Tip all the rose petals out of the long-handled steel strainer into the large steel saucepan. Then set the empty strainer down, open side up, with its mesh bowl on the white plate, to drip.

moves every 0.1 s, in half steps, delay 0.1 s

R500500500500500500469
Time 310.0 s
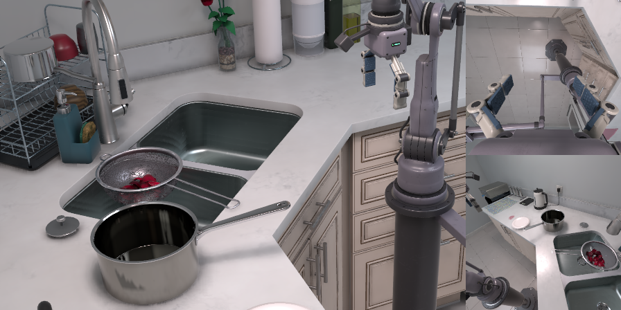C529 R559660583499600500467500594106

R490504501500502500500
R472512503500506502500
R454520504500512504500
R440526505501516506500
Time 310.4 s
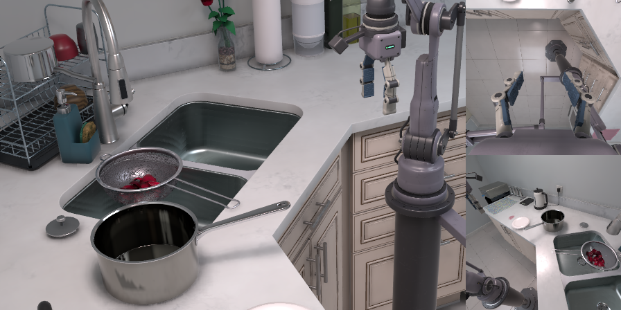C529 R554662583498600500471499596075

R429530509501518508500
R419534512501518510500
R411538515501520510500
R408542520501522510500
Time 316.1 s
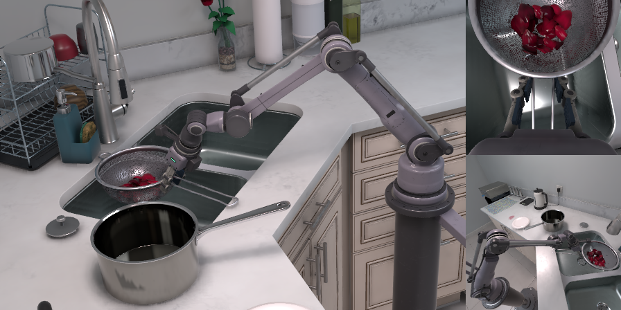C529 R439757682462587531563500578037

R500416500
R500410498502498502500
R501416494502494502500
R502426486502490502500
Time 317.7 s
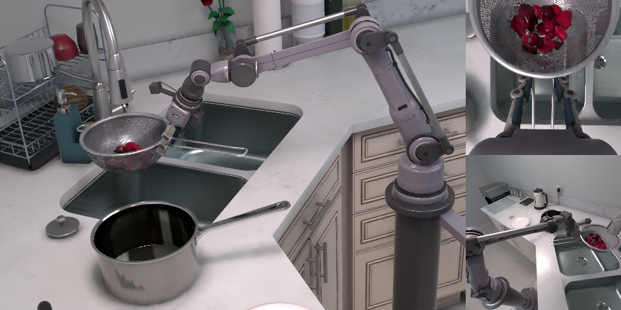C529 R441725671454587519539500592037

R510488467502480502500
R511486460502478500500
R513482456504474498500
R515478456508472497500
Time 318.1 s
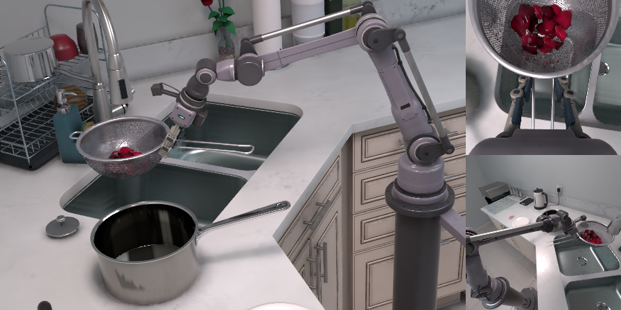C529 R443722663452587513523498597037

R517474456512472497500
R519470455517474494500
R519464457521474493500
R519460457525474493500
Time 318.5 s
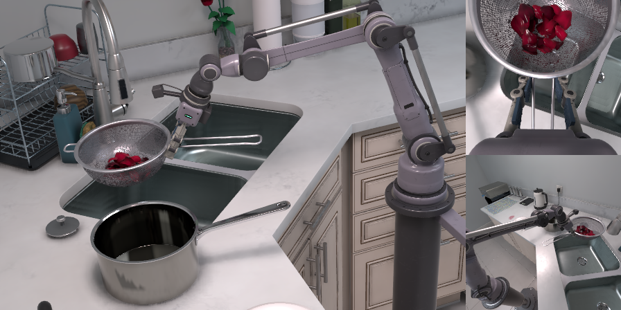C529 R446717654454588513505488599037

R519460459527476493500
R519458459529480492500
R519456459532482494500
R519456457534482496500
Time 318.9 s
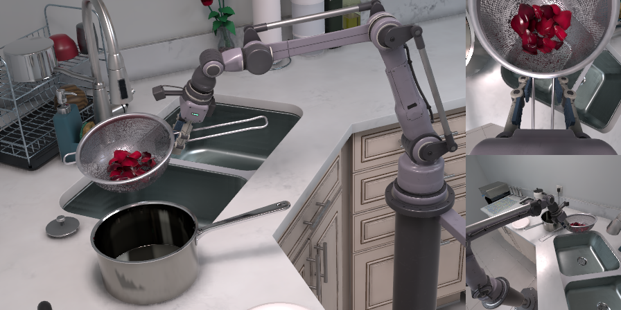C529 R450708645457587524487468594037

R517458458534482496500
R515458458534484496500
R515460458534484498500
R515464458534484500500
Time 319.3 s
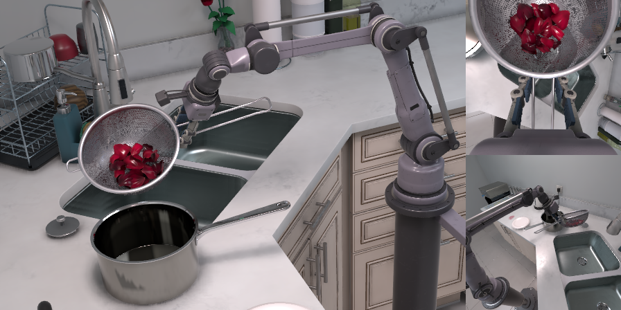C529 R454699636457581540474446580037

R513466458534484500500
R511470458534484500500
R509474457534484502500
R507478457535484504500
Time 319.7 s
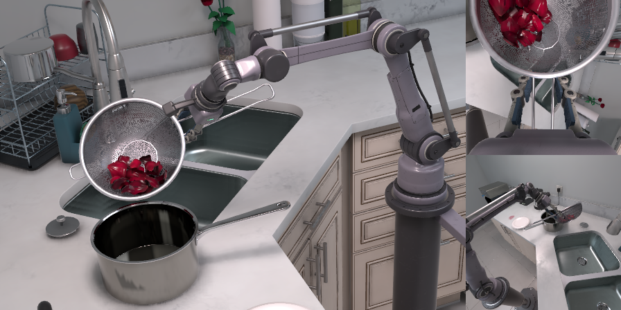C529 R457692627452569555465428560037

R505480459535486504500
R503482459535486504500
R501482460533486506500
R501484462533488506500
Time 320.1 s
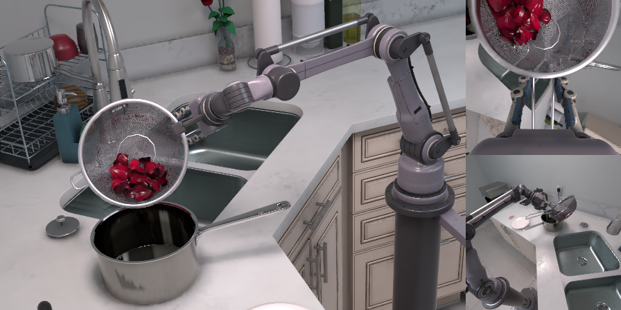C529 R458688618445552565461415535037

R500484464533488506500
R500484464535490508500
R500486464533490510500
R501490462533490510500
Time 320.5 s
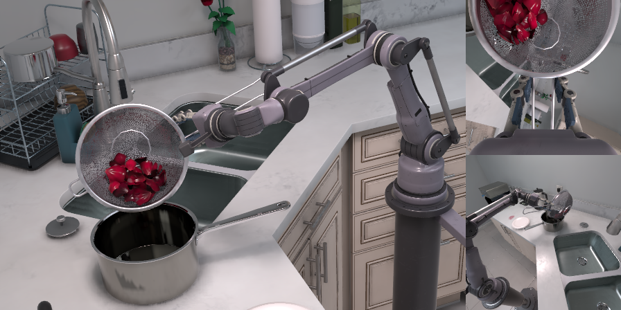C529 R458684609436529571464407506037

R503492463533490508500
R505494463533490510500
R507498463534490512500
R507502463532490512500
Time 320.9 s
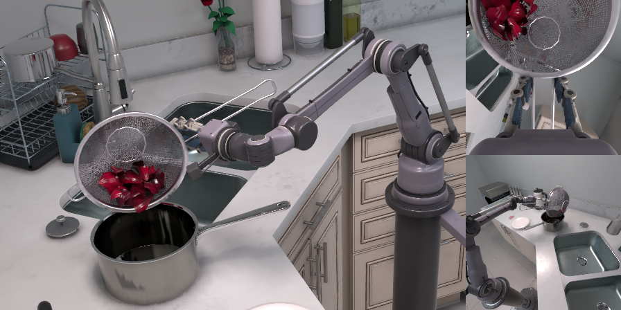C529 R459683602431510571469406483037

R509504463532490510500
R510506465532490512500
R512508464532490512500
R512510470530492512500
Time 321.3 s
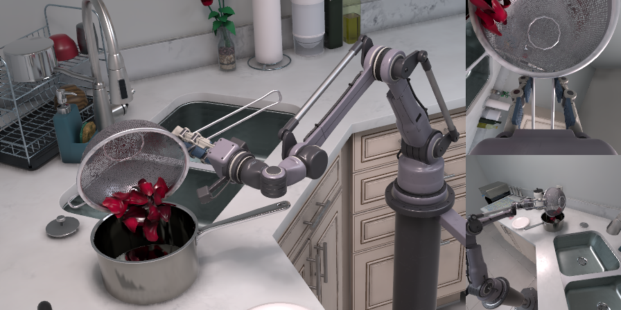C529 R461684594426487566479411459037

R513512472526494511500
R511512476521496509500
R508510481519496510500
R504508487515498508500
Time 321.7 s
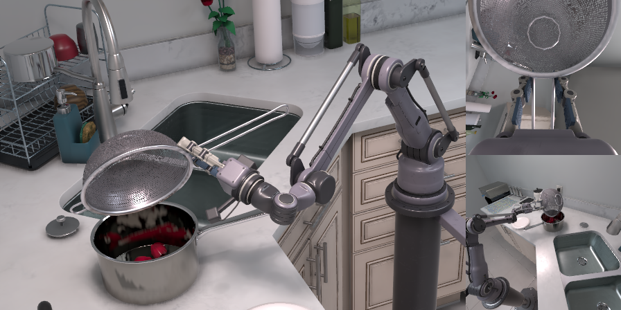C529 R463687588424470558487420442037

R505506491509500505500
R503504496504500503500
hold
hold
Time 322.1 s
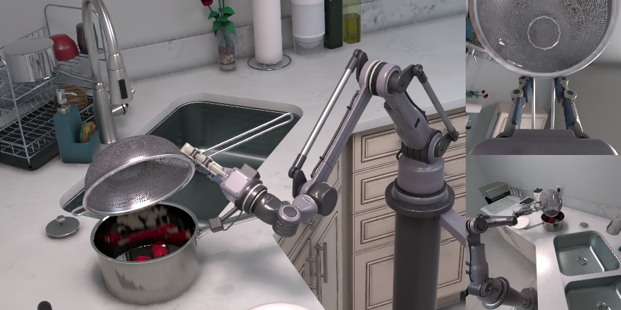C529 R464688586425465556489423437037

R498498500
R500498500498498502500
R504498500492496501500
R508496501486492500500
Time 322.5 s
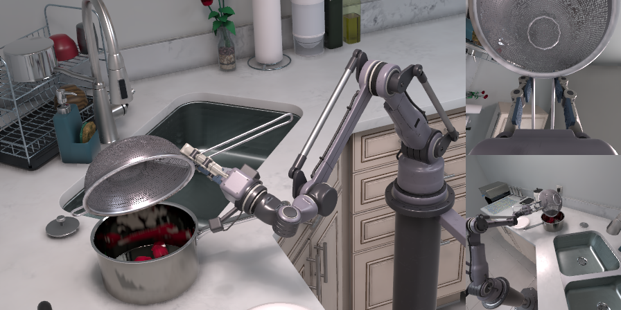C529 R465688586424466555490422439037

R512496501478490499500
R516496500474488499500
R518496498471486498500
R520498498469484496500
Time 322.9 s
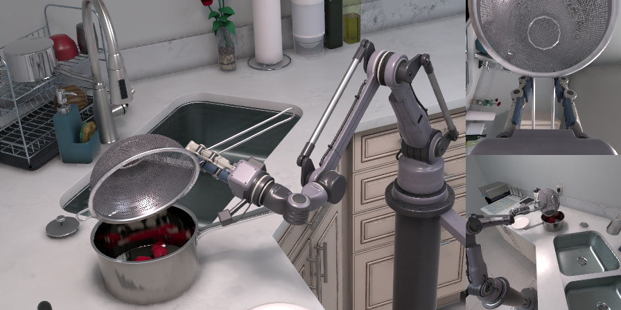C529 R468687586417480553493411456037

R524500495467484496500
R525500493467484494500
R527502491469484492500
R529508488471484492500
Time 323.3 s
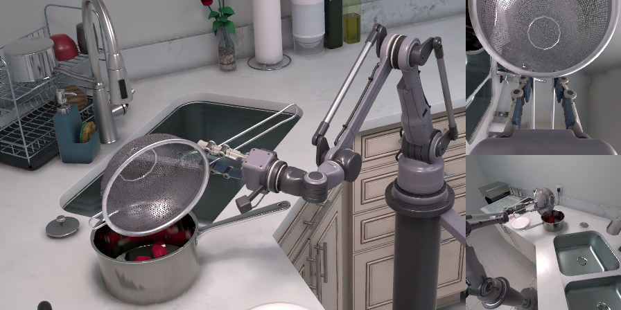C529 R474688584411498545491403477037

R531512486472484489500
R531514486474484487500
R530516482474484485500
R532520480476486485500
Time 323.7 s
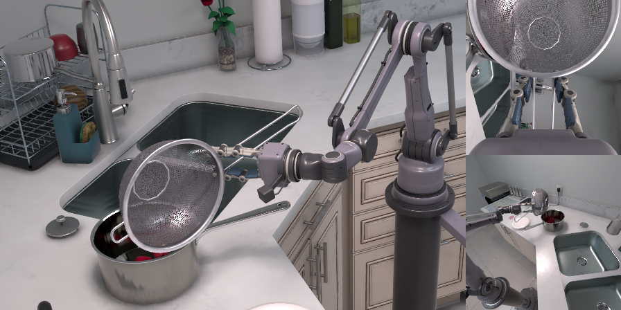C529 R480691581407516532482402495037

R533524478476488485500
R533526476476488483500
R533526476475490481500
R535526475475490481500
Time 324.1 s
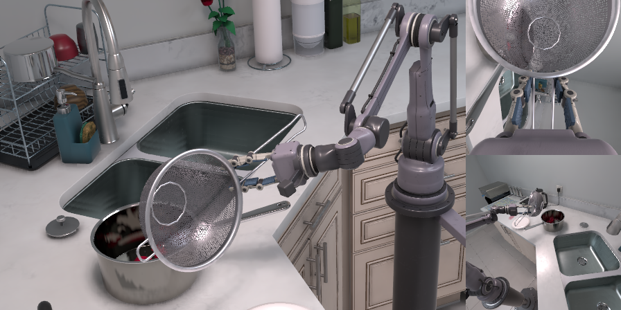C529 R488697576408534520468406510037

R537528473475492481500
R535530473473494479500
R535530471473496479500
R537530471471496477500
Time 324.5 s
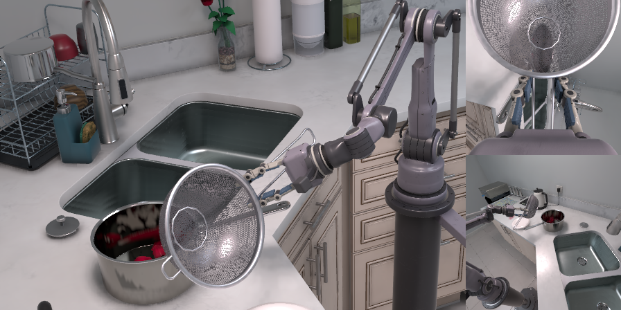C529 R495704570414551508453416525037

R537530471471498477500
R535530471471498477500
R534528470471498475500
R534528470471498475500
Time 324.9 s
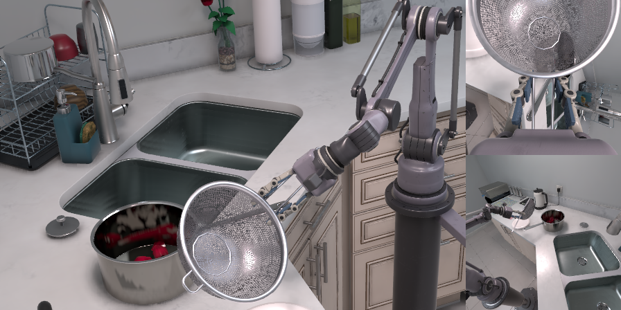C529 R502710564424564496439431539037

R533528472473498475500
R533528472472498473500
R531528472472500473500
R531528474472500473500
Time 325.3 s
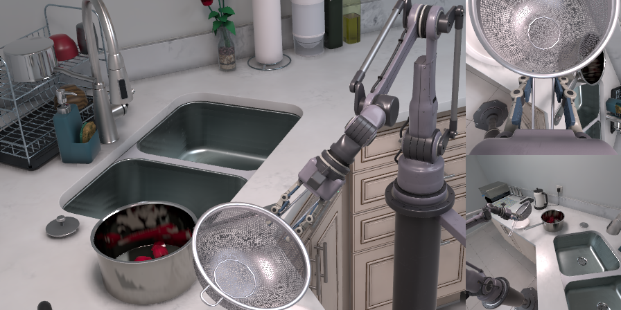C529 R510717557440577479426456551037

R529528476474498473500
R528530478474498471500
R524532479476500473500
R522532481480500472500
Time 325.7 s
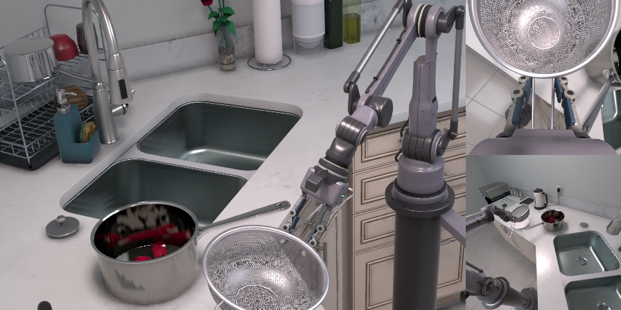C529 R515723553456583466419480556037

R518534486485498476500
R515536490489498479500
R509534495494498485500
R506528497497498490500
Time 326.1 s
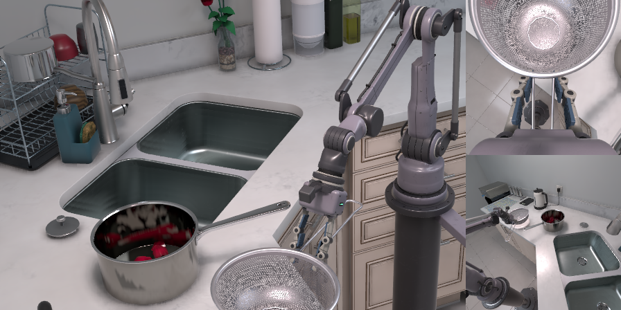C529 R518731550470586459417498555037

R502516500
hold
hold
hold
R500500502498500500500
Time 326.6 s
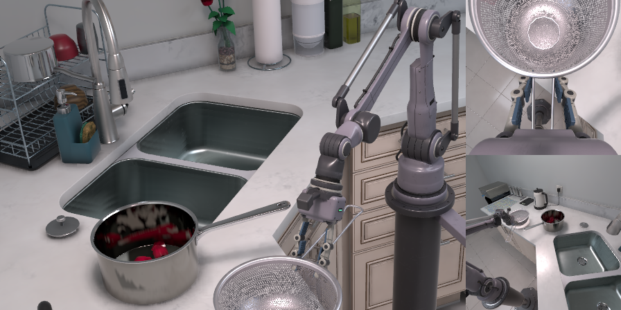C529 R518733550472587459417499555037

R500506502
R500510500
R500510498
R500510500
